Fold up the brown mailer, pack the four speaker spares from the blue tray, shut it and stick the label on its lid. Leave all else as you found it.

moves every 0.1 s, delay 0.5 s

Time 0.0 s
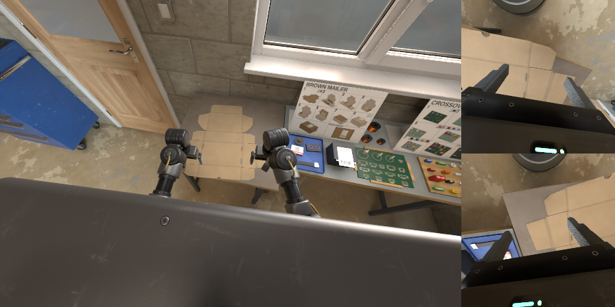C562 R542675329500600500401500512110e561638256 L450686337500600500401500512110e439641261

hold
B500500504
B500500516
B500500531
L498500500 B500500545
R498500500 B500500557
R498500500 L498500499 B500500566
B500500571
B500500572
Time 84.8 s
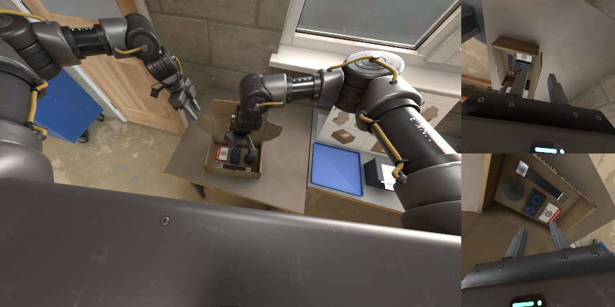C562 R510643338486597518423500436040e577557326 L467625362530595496514500599039e396545332

R539484514500480502500
R528492531500488504500
R519498542501496505500
R510500530501500504500
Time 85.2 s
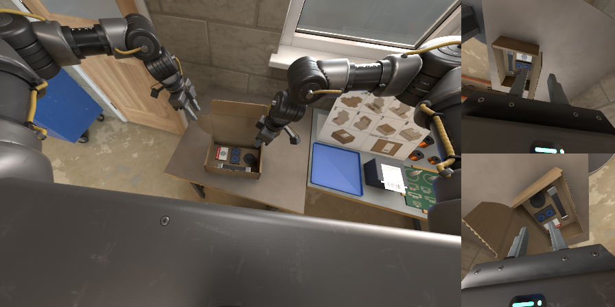C562 R532633335479597511457500410040e604548319 L467626362530595496514500599039e396545333

hold
hold
hold
hold
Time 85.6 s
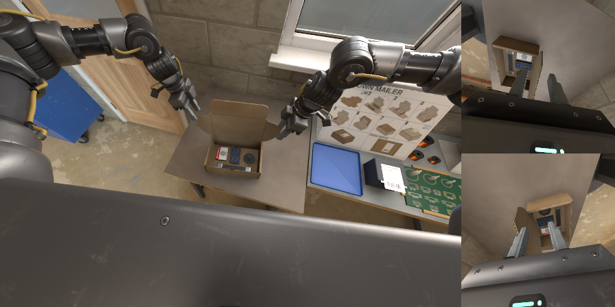C562 R549626342473596504485500401040e619544311 L467626362530595496514500599039e396545333

hold
R496511501e496503503 L503511500
R493521501 L507521499
R492525501 L508525499
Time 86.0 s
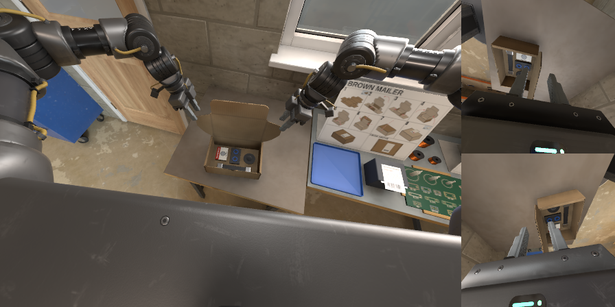C562 R551626349469595505486500401040e620545310 L467626362530595496514500599039e396545332

R493522501500500500460 L507522500500500500461
R496515500 L505514499
hold
hold
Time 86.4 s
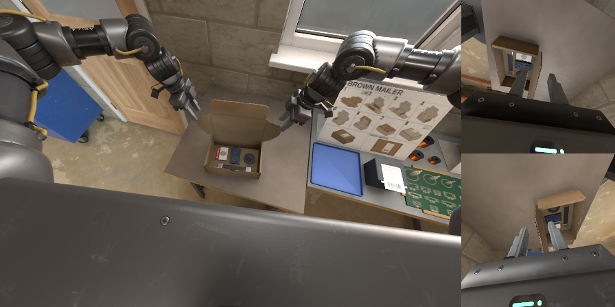C562 R551627350469595505485500401040e620545311 L468627362530595496514500599039e396546333

hold
hold
R500500499500502500500 L500500500500499500500
R499500495500511500500 L500499496500489500500
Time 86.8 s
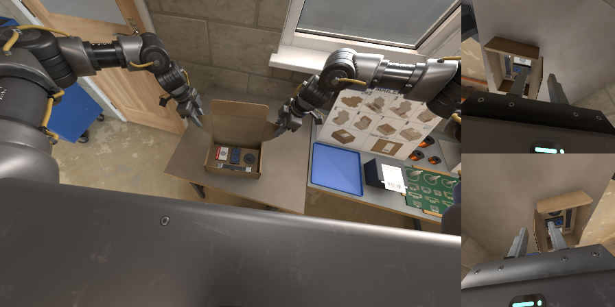C562 R548636350469595504485500401038e617551313 L471636361530595495514501599034e400552334

R497500491500522500500 L500500491500477500500
R495500488500530500500 L501500488500470500500e488504494
R493500488500534500500e498503501 L502500486500467500500
R492500489500535500500 L504500487499465500500
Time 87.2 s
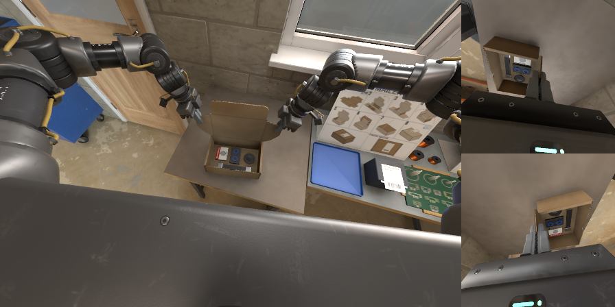C562 R548636350469595505485500401002e617551313 L471636361530595495514500599002e400552334

R490500490499536500500 L506500487499464500500
R489500491499536500500 L508500488499464500500
R489500492499534500500 L510500489499466500500
R488500494500534500500e462488519 L511500491499467500500e533496513
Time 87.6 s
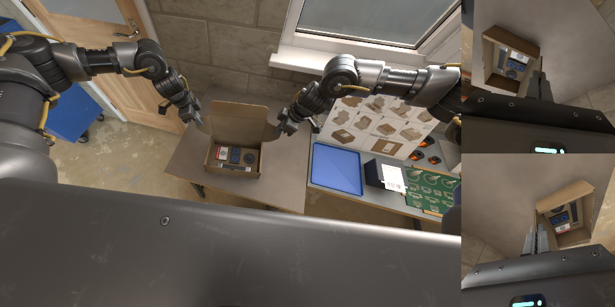C562 R547636347472595514457500410002e619553311 L471636358530595505485500599002e396553332

R488500496500530500518e460481518 L510500493500471500518e534485514
R497500500500505500500e490490505 L502500498500495500500e508486504
R508498502499479499536e523498491 L494498504499521500536
R514491502500466499500e537496483 L488491506499534501500
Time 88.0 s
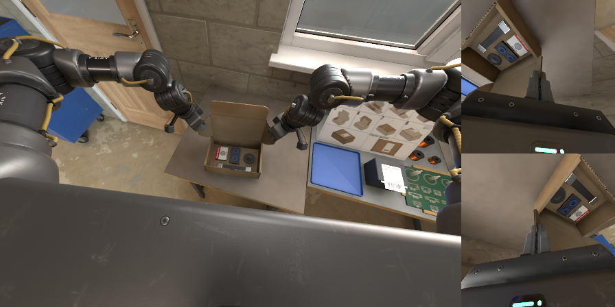C562 R543636342483595526417500445002e613554315 L473636353524595520436500577002e398555333

R516481502500463500500e540489481 L486481507500537500500
R517472501500466500500e534481481 L485472506500534499500
R518470501501471502500 L483470507500529498500
R520485503505474511500 L480485509502526489500
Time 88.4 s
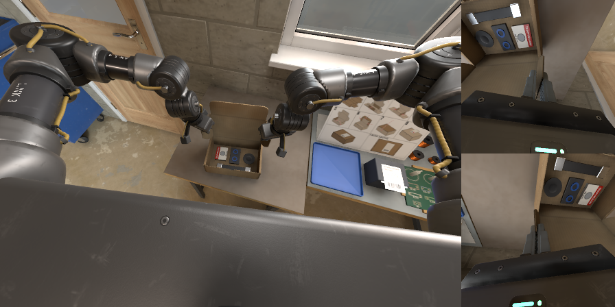C562 R539636341492595530403500475005e602550320 L476636350516595527414500551016e408551337

R524503506508476521500 L479502512503524477500
R523513509511478526500 L481514515503522472500
R519517511512478527500 L486518516504522471500
R508523513512478527500 L496522515504522471500
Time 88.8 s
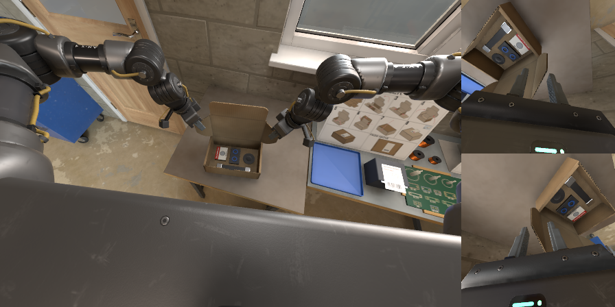C562 R546629342479595523427501431038e617545313 L470629353527595515450500587038e394547331

R499525514511480526500 L504525513503520472500
R497517510507488516500 L506517508502512483500
L502507502501504494500
L500499498
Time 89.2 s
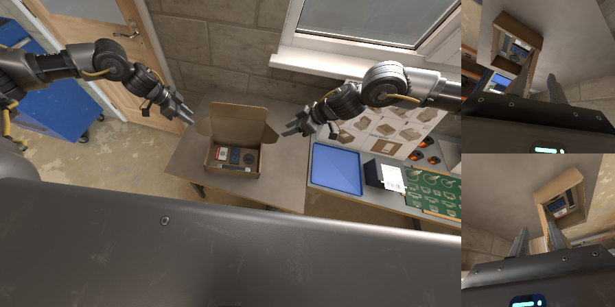C562 R555628344448583520458495409038e639554294 L462628358556583504485505599038e376553319

R500499496501500500500
R500500499
hold
hold
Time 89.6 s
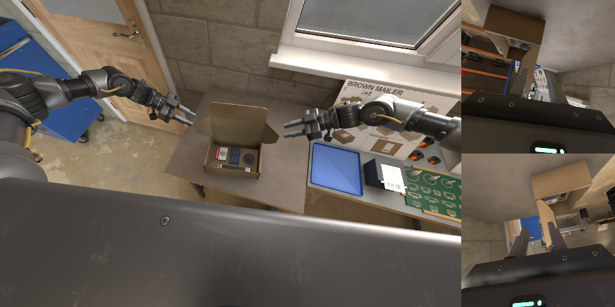C562 R557636349419558512485499401038e640567288 L462636363581558488514501599038e378565318

hold
R481499502e493499509 L516499496
R463499504500500500506 L532499494500500500506
R459500503 L537500492e512505508
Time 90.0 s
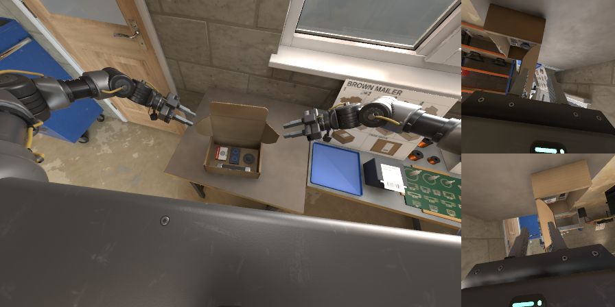C562 R557636349419557512486501401038e640568289 L462636363581557488514500599038e378565319

R463500501 L535501490e511504507
R466500499 L533500488
R470500499500500500489 L529500489500500500489
R472499501 L527499494
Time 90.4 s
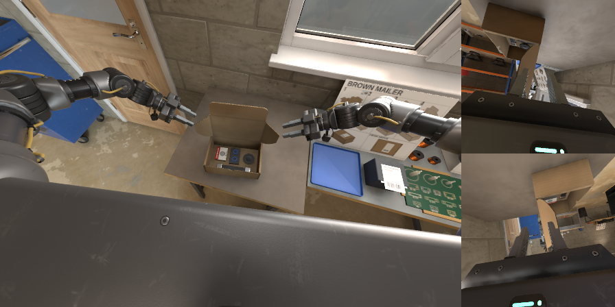C562 R553636350419557512486501401038e639568291 L465636363581557488514500599038e379566319

R477500505500501500476 L522500499501499500476
R483500507 L518500501
R487500506500500500483 L515500502500500499490
R493500505 L510500502500500499488
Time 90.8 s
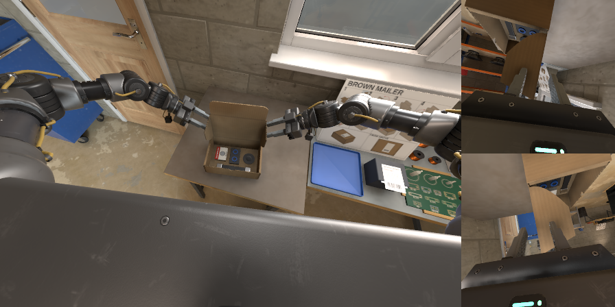C562 R537636350419558512486500401044e632570297 L479636359581558488515500599044e384568322

R497500503500500500495 L505500502500500500488
R497500502501500500495 L503500501
R497500502501501500495 L503500501
L504500501
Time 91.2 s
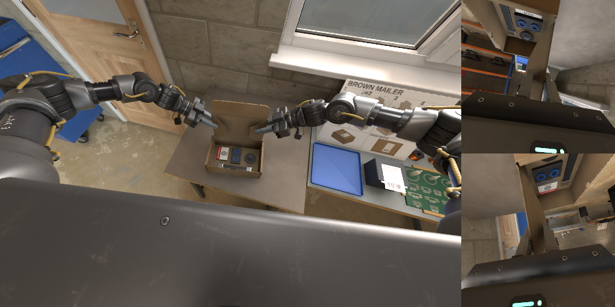C562 R527636352419558512486500401021e626572302 L489636357581558489514500599021e389570325

R497500502
hold
hold
hold
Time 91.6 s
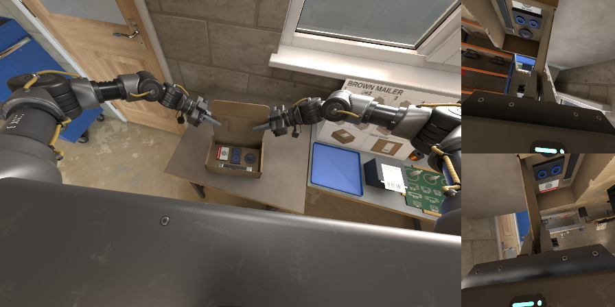C562 R526636353419558511487500401009e624572303 L491636358581557488515500599007e391571326

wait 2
R501499497500501500531
R507497493500501500540
R520493487501501501540
R534490483501501500536e529487478
R544486485
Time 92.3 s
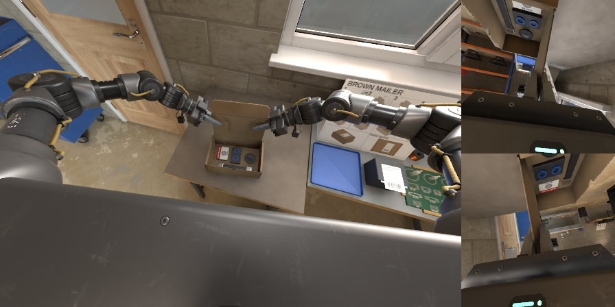C562 R526636353419558511487500401009e624572303 L491636359581557487516500599007e392570327

R546481492499500500487
R532471506499500497500
R514460520499500493500
R498459529498499491500
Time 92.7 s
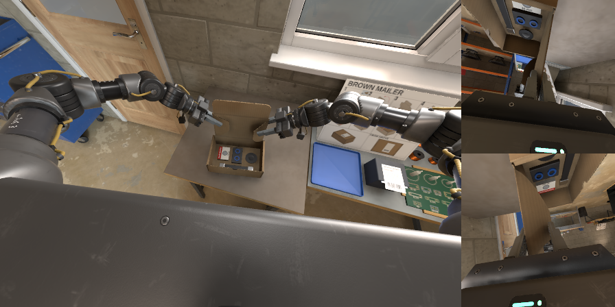C562 R532634349419557512486501401046e629572300 L492636358581557488515500599007e392571326

R486465533498499490500
R472473532498500490500
R461483527498500491500e457475539
R453492519499500491500
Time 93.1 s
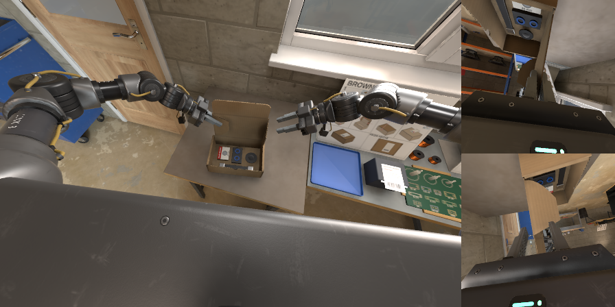C562 R547623349421560512485501401040e639563292 L492636359581557488515500599007e391571327

R448497512499500490500
R447500507499501490500
R450501504499501492500
R469501497500500495500
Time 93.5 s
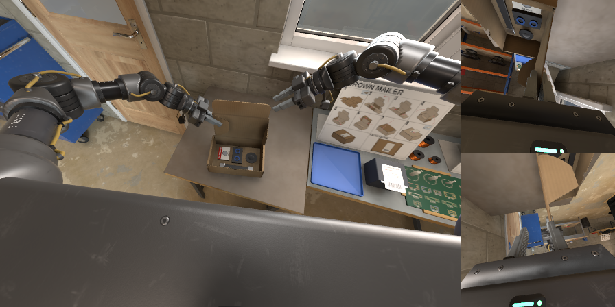C562 R540609362430571510486500401040e629549304 L492636358581557488515500599007e392571327

R488501490500500498520
R500502488
R501504489500500500540e505499498
R500507491 Le500499501
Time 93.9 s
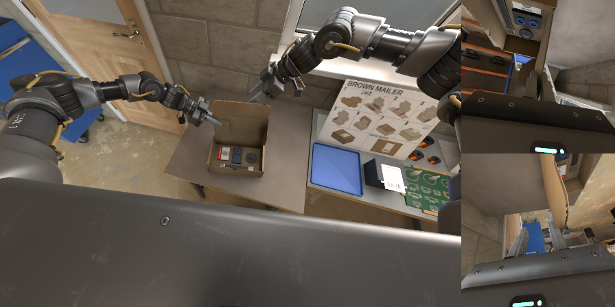C562 R517609367441580508486500401040e607543318 L492636359581557488515500599007e392571327

R498511492500499500534
R498517494
R499522494499499500515
R500524495
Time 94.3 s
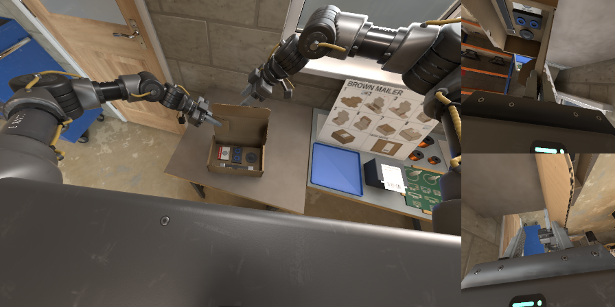C562 R512609364443582509485500401059e600542321 L492636358581557488515499599007e391571327

R499524494 L500499502499498500532
R500516496 L495498499
L488496497499499501540
L474492495499499500540
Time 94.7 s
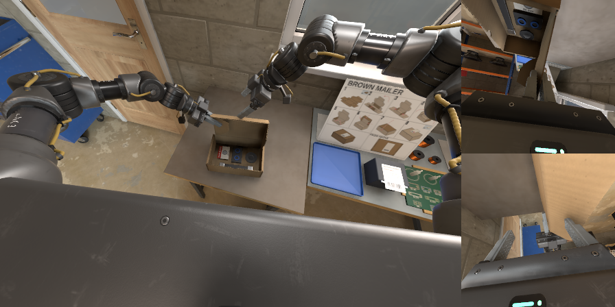C562 R511614361443582509485500401106e601543321 L492636358581557488516499599007e392570327

L463489494499499500539
L454486498
R501502500 L454486507500500500540
R500505495 L472498526500501502540
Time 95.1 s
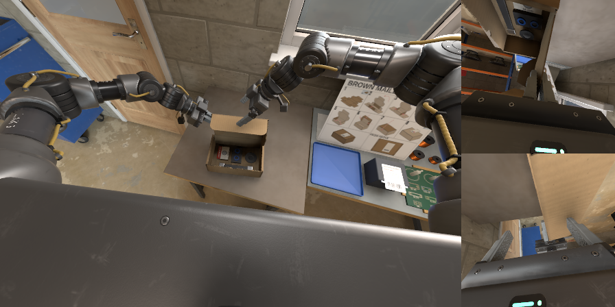C562 R511621359443582508486499401108e601549320 L491635358581557488515499599014e391570326

R499508490 L492511543500501504534e528494523
R499509489 L506521549500500505500e542499530
R500510488 L512528546501500505500
R499510486 L519535535501500506500
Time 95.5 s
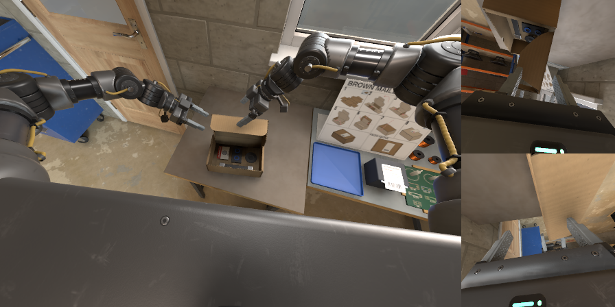C562 R511621359443582507486499401108e601549321 L474630357581557489514500599067e380566320

R499509486 L527538524501499506500
R499509488 L535538512501499505500
R499510489 L541537503501500505500
R499511490 L543535496501500506500
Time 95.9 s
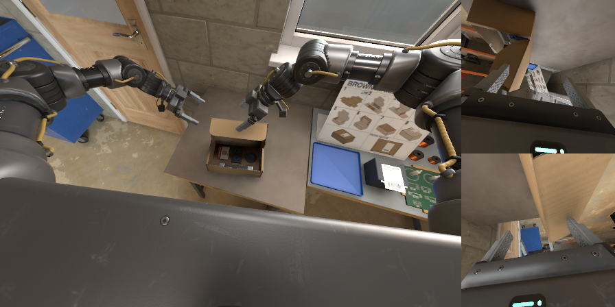C562 R510623354443582507486499401108e602550320 L470635374578562488514500599108e387563326

R499511490 L545534492502500506500
R499511491 L544531490502499505500
R499510491 L542529487501499505500
R500507495 L526518488
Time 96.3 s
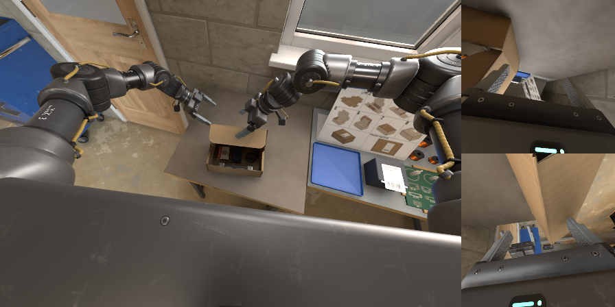C562 R510626349443582508486499401108e604553319 L482651383573567489514501599108e409570335

R500506498 L509507491
R499518492 L500502495
R498530485501500499492e499520497
R498535484e499523496 L500500500
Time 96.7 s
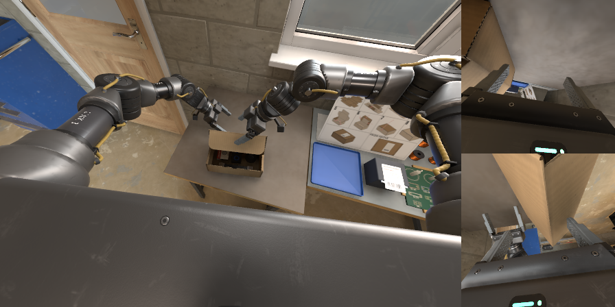C562 R509630344443582507486499401108e605556319 L501665379568573490514500599108e426579336

R499532487501501500484e498522496
R500528490
R500523492502500500495
R500520494
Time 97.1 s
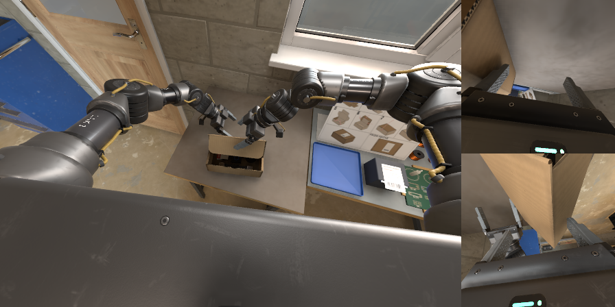C562 R509635341443582507486499401108e605560318 L505669376567574491514500599108e430582336

R500516495501500499508
R500511494
R499511492500500500515
R499512492
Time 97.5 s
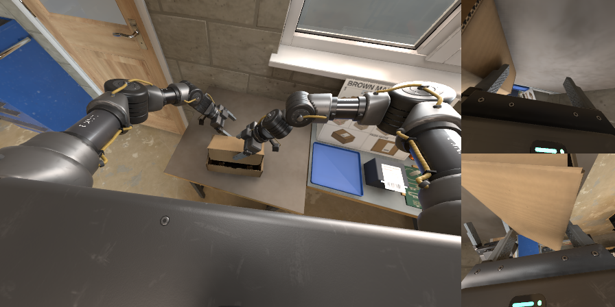C562 R507648335443582507486499401089e604569317 L505669376566574491514500599108e430582335

R499512492
R500513493
R500512495
R500511496
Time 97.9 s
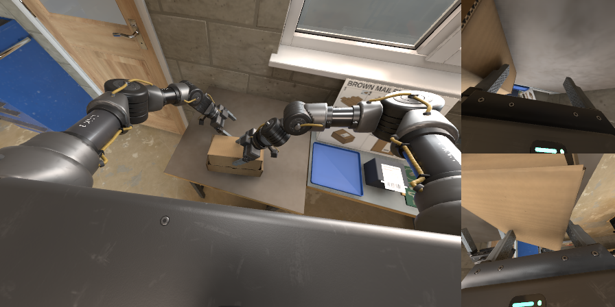C562 R507653332443582509486501401102e604574315 L505669376567574491514500599108e430582335

R500508498499500500503
R500505499
hold
hold
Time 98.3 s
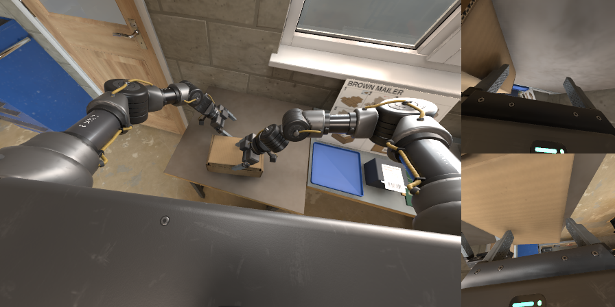C562 R507657329443582509486501401104e604577314 L505669376566574491514500599108e430582335

hold
hold
hold
R516487496500501498460 L496486503500500502460
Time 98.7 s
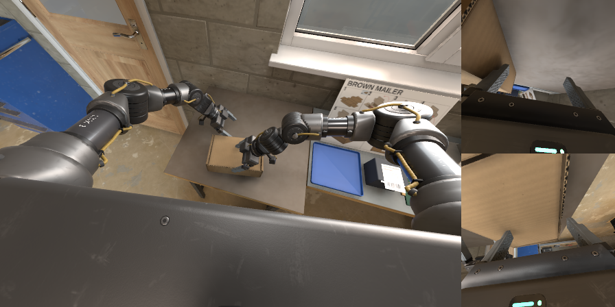C562 R507659329443581510486502401107e604580313 L505669376567574491514500599108e430582336

R532473493504502497460e530473495 L492471505500500504460
R546477493510502495460e540477486 L492462499501499506460
R557490492515503493460e545490475 L494463488501499508500e478468505
R561497492518504492460e548499465 L496470478501499506460e477474503
R563499493519505491465e549505456 L496480471501500504460
R563501493519505491500e550510445 L496490463500500502460
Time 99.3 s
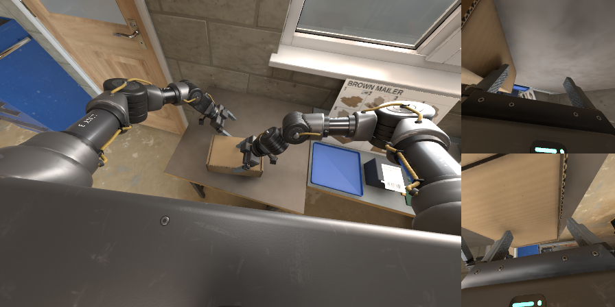C562 R509657328444582510485502401107e607578312 L505667376566575491514500599108e429580336

R560500494519504492500 L496496460499500500460
R560500492519504492500 L497498457499500500460
R561501488518505492500 L497499459500501500460
R562501482517505492500 L498499474
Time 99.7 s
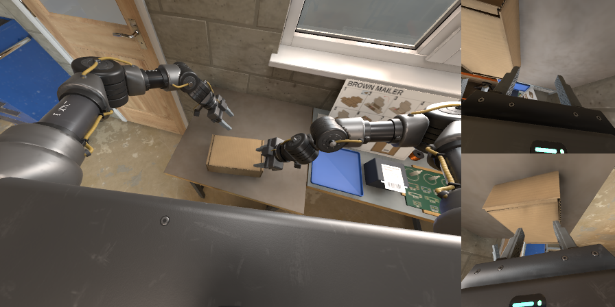C562 R532651325453583530482524405051e625572303 L502652372559581493512500599068e419568338

R560500478516504492500
R558500477516504493500e514495443 L500501500499500500500
R558501476516504493500e510490455
R558501475516504493500
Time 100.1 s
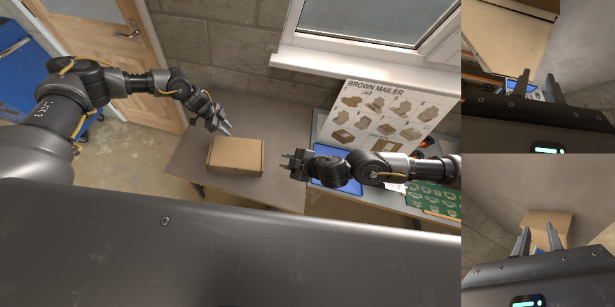C562 R559651322466576555481552417030e646577275 L501649355557582493512500599028e409568335

R559501473516504493500
R557501473516503493500
R557501473516503493500
R557501474515504493500
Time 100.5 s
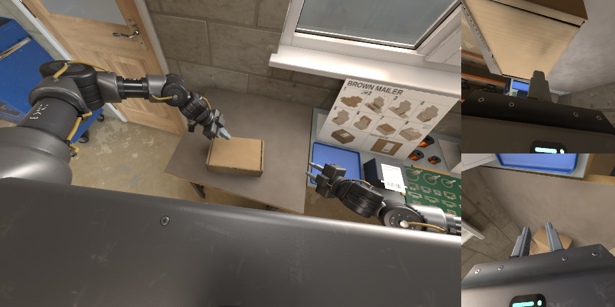C562 R585651313478565573483571432030e656578244 L500648349557582493512500599000e406569334

R557501474515504493500
R555501475515504493500e494516486
R554502476515503494500e491521480
R555505481511503495500e490520479
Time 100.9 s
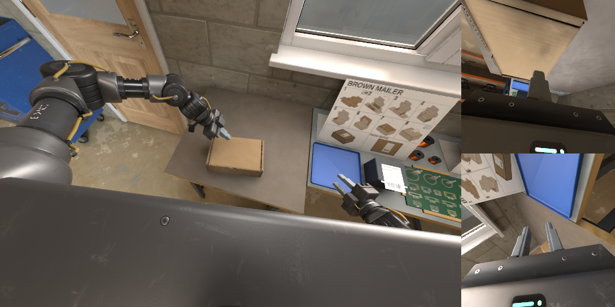C562 R613652300489546588489588453030e659573228 L500649349557582493512500599000e406569334

R557508488507502497500e490519480
R559511496504501498500e489521483
R557514501e487525485
R538510502500502500500e490518491
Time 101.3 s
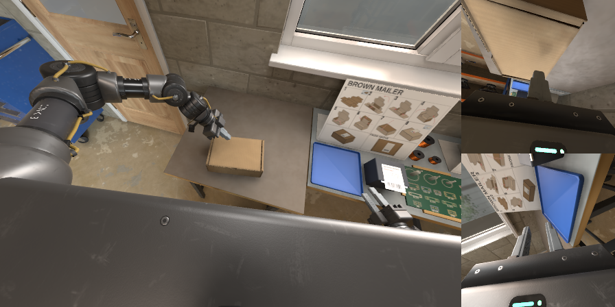C562 R635652290496529596496596471030e658575224 L500649349557582493512500599000e406569334

R515505499
hold
hold
hold
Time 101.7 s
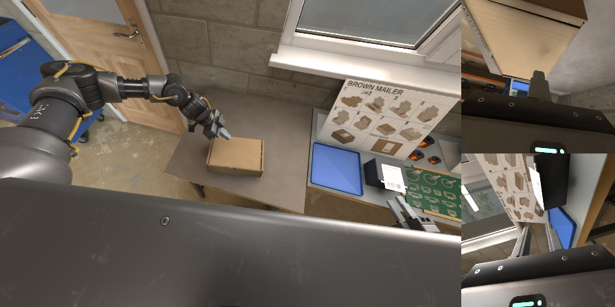C562 R660655285499517598500599483030e653584215 L500649349557582493512500599000e406569334

hold
hold
R500500501
R500500501
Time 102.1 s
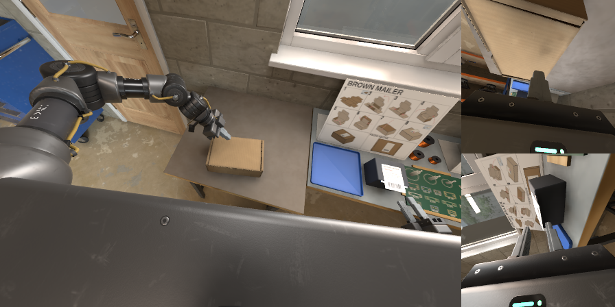C562 R669658285500517599500599483030e651588213 L500649349557582493512500599000e406569334

hold
hold
R500504508504500500500
R501508517509500500500e479537500
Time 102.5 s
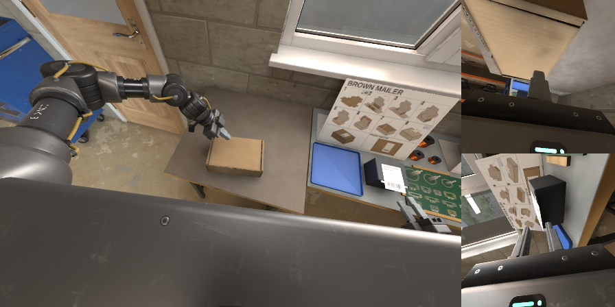C562 R669658285501517599500599483030e650588213 L500649349557582493512500599000e406569334

R502509520510500500500e472544502
R502507519509500500500e472540507
R501505520507500500500e477531511
R500504518504501500500e485519510
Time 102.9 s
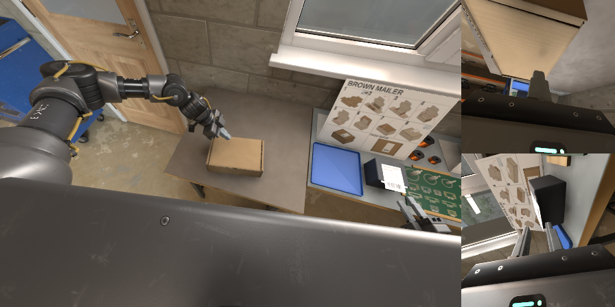C562 R670658286501517599500599483030e651588213 L500649349557582493512500599000e406569334

R500501511e494509507
R500501504e499502502 L500500500
R500500501500500500500
R500500499500500500470
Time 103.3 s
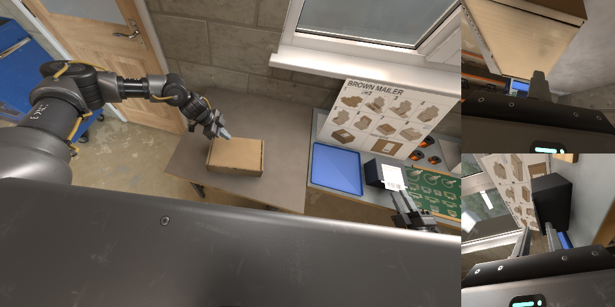C562 R670662294500502600500600498030e640605215 L500648349557582493512500599000e406568334

hold
hold
hold
hold
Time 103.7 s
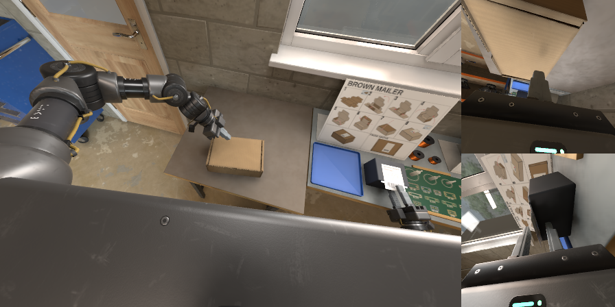C562 R670662299501500600500600500030e636611218 L500649349557582493512500599000e406569334

hold
R500501500
R500490499
R500477497e525465483
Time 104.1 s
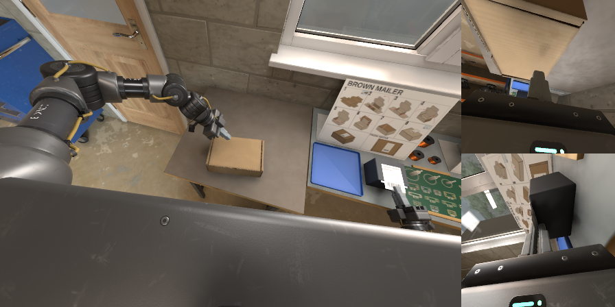C562 R671661298501499600500600501000e636611218 L500649349557582493512500599000e406569334

R500469494e526460480
R499470494e520465485
R499481497
R499494499
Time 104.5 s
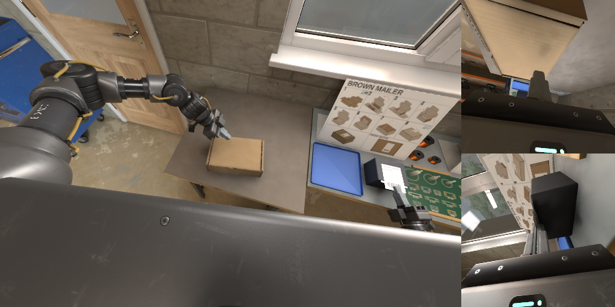C562 R670661298501499600500600501000e636610218 L500649349557582493512500599000e406569334

R500499500
hold
R496499500
R474496501
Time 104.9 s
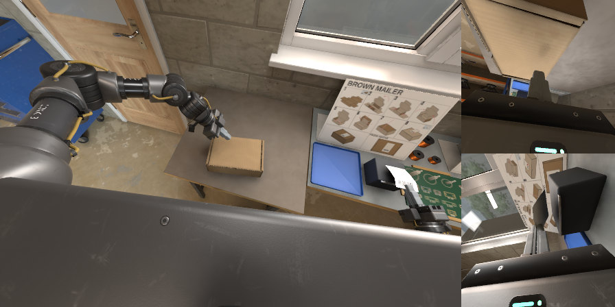C562 R670649297501500600500600500000e646595211 L500648349557582493512500599000e406569334

R451494503
R440495505500499500500
R438497508500498500500
R439498511500497500500
